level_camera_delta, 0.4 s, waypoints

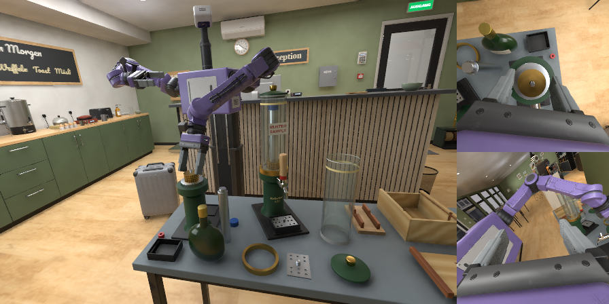R -329 -69 1020, 98 7 -19, -21 38 -90, 94. L -150 256 665, -21 91 -35, -85 0 52, 64. Base. Camera 498, -2 29 96, 100 7 0

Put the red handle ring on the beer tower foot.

R500500500 L478379605526494486496
